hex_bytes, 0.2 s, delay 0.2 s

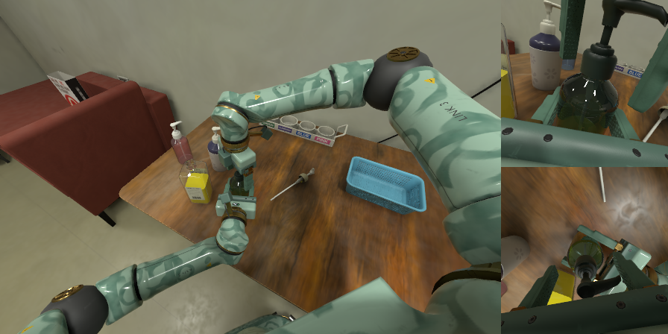R -36 420 344, 1 100 0, 58 0 -81, 86. L -32 483 363, 8 13 99, 100 2 -9, 62. Base. Head -20 48. Camera 554, 0 74 67, 100 0 0

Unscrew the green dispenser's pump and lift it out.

7FC8048028117FED303828008008008008008007B7800800800800800
